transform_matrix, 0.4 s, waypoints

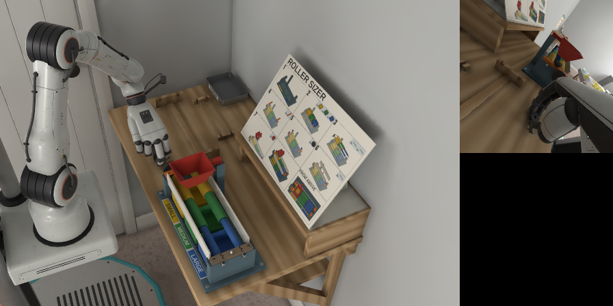R 398 201 12, 0 -1 -100, 13 -99 1, 19, tips 21 47 176, 34 85 178, 9 88 178, -14 61 79, -31 60 72. Base. Camera 135 -995 1232, 28 65 -71, 92 -39 2
matrix: 0.992 0.125 -0.004 0.398 0.125 -0.992 -0.007 0.201 -0.004 0.007 -1.000 0.012; gripper: 0.019; thumb: 0.021 0.047 0.176; index: 0.034 0.085 0.178; middle: 0.009 0.088 0.178; ring: -0.014 0.061 0.079; little: -0.031 0.060 0.072
base: 0.000 0.000 0.000

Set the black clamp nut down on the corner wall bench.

matrix: 0.992 0.125 -0.003 0.398 0.125 -0.992 -0.006 0.201 -0.004 0.006 -1.000 0.009; gripper: 0.004; thumb: 0.023 0.064 0.171; index: 0.032 0.077 0.175; middle: 0.008 0.080 0.175; ring: -0.015 0.061 0.079
